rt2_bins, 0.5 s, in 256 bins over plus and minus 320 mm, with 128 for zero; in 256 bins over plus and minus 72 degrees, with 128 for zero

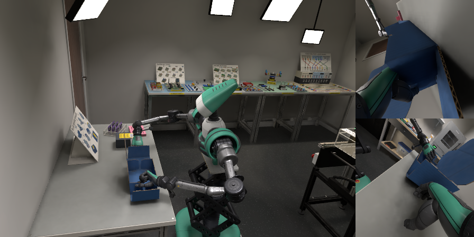R 517 -129 880, 0 15 -99, -6 99 15, 70, tips 15 4 124, 21 89 125, 4 89 125, -12 90 121, -28 90 109. L 535 255 920, 94 7 -34, -9 99 -5, 0, tips 13 -41 123, 17 -52 125, 7 -45 63, -10 -43 56, -22 -41 51. Base. Camera 529 1429 1845, -15 -91 -40, -99 14 7

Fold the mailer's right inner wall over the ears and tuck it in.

0 126 150 138 157 130 128 68 128 128 128 128 128 128 128 128 128 128 128 128 128 128 128 128 128 128 128 128 128 253 128 128 128 128 128 128 128 128 128 128 128 128 128 128 128 128 128 128
